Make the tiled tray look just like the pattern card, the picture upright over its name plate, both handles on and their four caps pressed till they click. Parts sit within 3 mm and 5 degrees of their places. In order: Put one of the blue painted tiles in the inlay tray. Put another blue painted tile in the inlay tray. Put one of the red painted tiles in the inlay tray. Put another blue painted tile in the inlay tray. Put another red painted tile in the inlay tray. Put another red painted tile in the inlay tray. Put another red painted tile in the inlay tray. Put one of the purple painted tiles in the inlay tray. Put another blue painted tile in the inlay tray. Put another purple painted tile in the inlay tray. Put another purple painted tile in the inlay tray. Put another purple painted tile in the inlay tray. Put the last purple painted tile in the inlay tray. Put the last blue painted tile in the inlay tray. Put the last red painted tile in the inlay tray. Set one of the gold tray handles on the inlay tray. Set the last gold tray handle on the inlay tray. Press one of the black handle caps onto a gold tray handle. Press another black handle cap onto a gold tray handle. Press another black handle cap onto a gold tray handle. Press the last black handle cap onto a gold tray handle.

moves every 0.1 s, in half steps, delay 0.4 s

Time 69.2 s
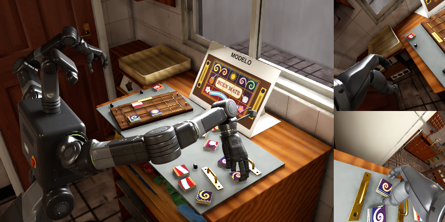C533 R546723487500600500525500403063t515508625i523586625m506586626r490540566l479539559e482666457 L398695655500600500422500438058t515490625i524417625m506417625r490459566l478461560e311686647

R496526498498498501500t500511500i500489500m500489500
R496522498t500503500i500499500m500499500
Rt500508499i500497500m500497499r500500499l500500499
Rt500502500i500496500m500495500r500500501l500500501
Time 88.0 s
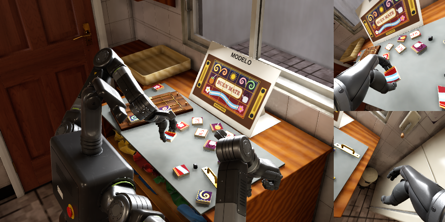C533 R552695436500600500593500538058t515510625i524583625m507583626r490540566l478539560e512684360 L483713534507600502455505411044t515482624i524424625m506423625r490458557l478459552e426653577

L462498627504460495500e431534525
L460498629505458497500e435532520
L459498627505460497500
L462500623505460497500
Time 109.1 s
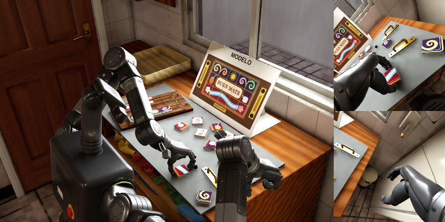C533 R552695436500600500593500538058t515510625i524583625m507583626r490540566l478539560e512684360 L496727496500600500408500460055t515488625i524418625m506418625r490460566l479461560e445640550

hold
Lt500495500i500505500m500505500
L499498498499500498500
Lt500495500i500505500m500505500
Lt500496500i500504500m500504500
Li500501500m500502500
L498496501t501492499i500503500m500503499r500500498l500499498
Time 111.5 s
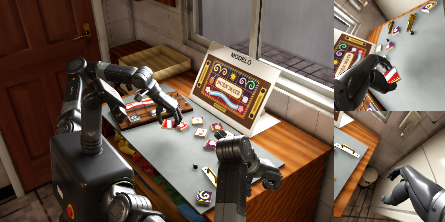C533 R552695436500600500593500538058t515510625i524583625m507583626r490540566l478539560e512685360 L484713555497600507406495533044t515483625i524424625m506424625r490458557l478459552e394667591

L473498626507548500500e514510503
L473500626507548500500
L476502619507546500500
L477506607506542499500
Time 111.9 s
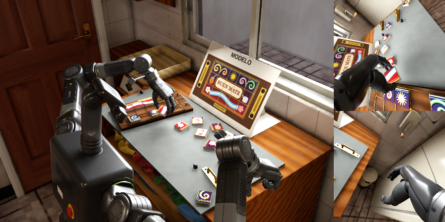C533 R552695436500600500593500538058t515510625i524583625m507583626r490540566l478539560e512685360 L479713581499599511422492562043t515483625i523424625m506424625r490458556l478458551e387676593

L479512594506538499500
L485520565504526500500
L492522537505516501500
L497514514
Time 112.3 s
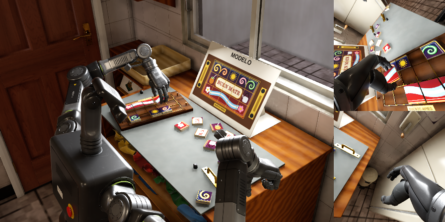C533 R552695436500600500593500538058t515510625i524583625m507583626r490540566l478539560e512685360 L474713606505599514446490584043t515483625i523424625m506424625r490458556l478458551e391679594

L498502504503502501500e504496500
Le502494499
hold
Lt500487498i500507499r500499500
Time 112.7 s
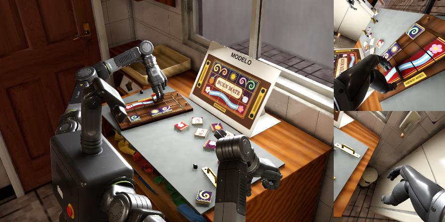C533 R552695436500600500593500538058t515510625i524583625m507583626r490540566l478539560e512685360 L472717618508599515460489591043t515483625i523424625m506424625r490458556l478458551e399680594

L501502497
L500510496500502500500
L500516496
L498514497
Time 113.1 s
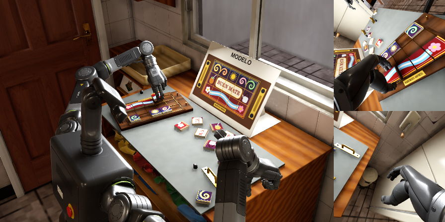C533 R552695436500600500593500538058t515510625i524583625m507583626r490540566l478539560e512685360 L471718619508598516461488591043t515483625i523424625m506424625r490458556l478458551e399680594

L497508499
L496504498
L497500495
L499498494
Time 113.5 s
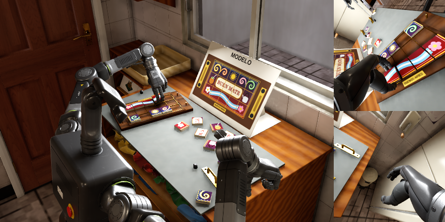C533 R552695436500600500593500538058t515510625i524583625m507583626r490540566l478539560e512685360 L472720618508598516462488592044t514483625i524424625m506424625r490457556l478458551e399681594

L499500498495502503500
L501502502484502507500
L502502503480502510500
hold
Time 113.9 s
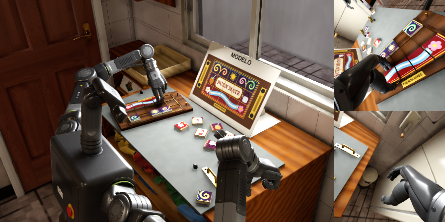C533 R552695436500600500593500538058t515510625i524583625m507583626r490540566l478539560e512685360 L472721618508598516461488592043t514483624i524425625m506424625r490457556l478458551e398681594

L499498498497500502500
hold
L499498498
Lt501489498i499504499m500504499
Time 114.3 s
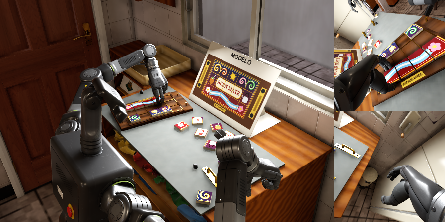C533 R552695436500600500593500538058t515510625i524583625m507583626r490540566l478539560e512685360 L472722618504600507463495593044t514483624i524425625m506425625r490457556l478458551e404682594

Lt500496500i500501500m500502500
L499500498t500501500i500499500m500499500
Lt500501500i500499500
Lt500501500i500498500m500498500
Lt500501500i500497500m500497500
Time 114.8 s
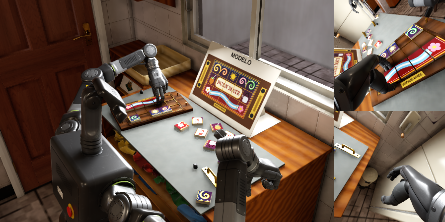C533 R552695436500600500593500538058t515510625i524583625m507583626r490540566l478539560e512685360 L472722618503600506463496593044t514483624i524425625m506425625r490457556l478458551e405682594

Lt500505500i500494500m500494500r500501501l500501501
Lt501505500i500494500m500494500r500500503
Lt501503500r500501504l501502505
Lr500503504l501501503
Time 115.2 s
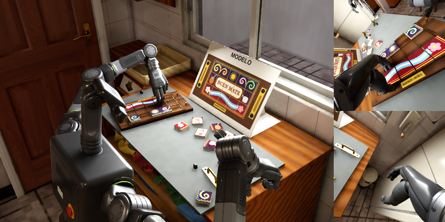C533 R552695436500600500593500538058t515510625i524583625m507583626r490540566l478539560e512685360 L472722618503600506463496593048t514486625i524424625m506424625r490457556l478458551e405682594

Lr500502506l500501503
L499496498r500500504l500501505
L499494498r500500504
L499492498l501501502
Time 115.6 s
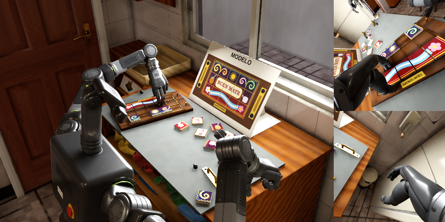C533 R552695436500600500593500538058t515510625i524583625m507583626r490540566l478539560e512685360 L472722618503600506463496593058t514490625i524418625m506418625r490457558l478459552e405682594

L497490499l501500501
Lr500500501
hold
hold
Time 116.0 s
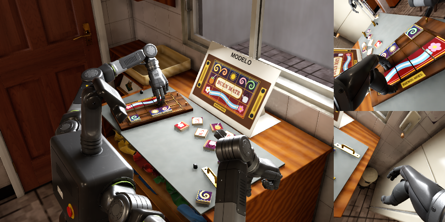C533 R552695436500600500593500538058t515510625i524583625m507583626r490540566l478539560e512685360 L472722618503600506463496593059t515490625i524417625m506417625r490459564l478461559e405682594

hold
hold
L499498498
L501498497
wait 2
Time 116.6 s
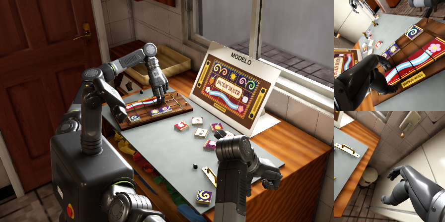C533 R552695436500600500593500538058t515510625i524583625m507583626r490540566l478539560e512685360 L472721618503600506463496593059t515490625i524417625m506417625r490460566l479461560e405682594

hold
L501482497
L511466496496500500500
L535464488487500498500
L557480482481500500500
L555496483481500500500
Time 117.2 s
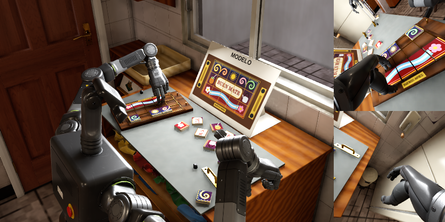C533 R552695436500600500593500538058t515510625i524583625m507583626r490540566l478539560e512685360 L472721618503600506463496593059t515490625i524417625m506417625r490460566l479461560e405682594

L539508488488498500500
L516514495495498499500
L501514497e503502501
L495510499
